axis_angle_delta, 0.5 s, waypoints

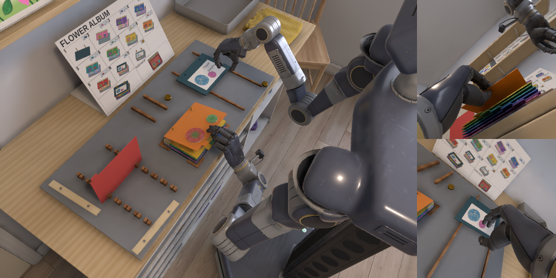R 520 -262 128, 0 0 -100, 100 -1 0, 30, tips 15 24 124, 23 69 125, 7 69 125, -10 40 66, -22 39 59. L 421 -8 89, 100 -2 2, 2 8 -100, 0, tips 14 -41 123, 23 -52 125, 6 -51 125, -10 -43 56, -22 -42 50. Base. Camera 161 547 941, 24 -51 -83, -85 -53 7

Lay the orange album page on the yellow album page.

right position: 0.0 0.0 0.0; thumb: 0.0 0.1 0.0; index: 0.0 0.0 0.0; middle: 0.0 0.0 0.1; ring: 0.0 0.0 0.0; little: 0.0 0.0 0.0
left position: -0.1 0.0 -0.6; thumb: 0.0 0.0 0.0; index: 0.0 -0.1 0.0; middle: 0.0 0.0 0.0; ring: 0.0 0.0 0.0; little: 0.1 0.1 0.1
base: 0.0 0.0 0.0
